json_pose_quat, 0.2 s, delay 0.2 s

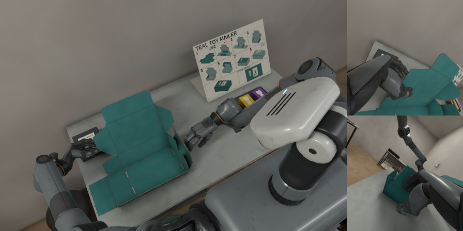R 472 -57 88, 0 47 -88, -2 88 47, 47, tips 17 15 124, 26 79 124, 6 79 125, -13 40 67. L 645 321 163, -7 -95 -29, -95 -3 31, 39, tips 17 -19 124, 26 -74 125, 6 -74 124, -15 -74 121. Base. Camera -31 251 1074, 56 -25 -79, -48 -87 -7
{"right": {"position": [0.472, -0.057, 0.088], "rotation": [0.001, -0.009, 0.970, 0.245], "gripper": 0.047, "thumb": [0.017, 0.015, 0.124], "index": [0.026, 0.079, 0.124], "middle": [0.006, 0.079, 0.125], "ring": [-0.013, 0.040, 0.067]}, "left": {"position": [0.645, 0.321, 0.163], "rotation": [0.497, 0.636, -0.491, 0.329], "gripper": 0.039, "thumb": [0.017, -0.019, 0.124], "index": [0.026, -0.074, 0.125], "middle": [0.006, -0.074, 0.124], "ring": [-0.015, -0.074, 0.121]}, "base": [0.000, 0.000, 0.000]}

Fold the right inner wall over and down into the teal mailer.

{"right": {"position": [0.472, -0.058, 0.088]}, "left": {"position": [0.595, 0.326, 0.159], "rotation": [0.372, 0.591, -0.671, 0.248], "gripper": 0.019, "thumb": [0.018, -0.036, 0.121], "index": [0.025, -0.065, 0.124], "middle": [0.006, -0.068, 0.123], "ring": [-0.015, -0.067, 0.121]}}
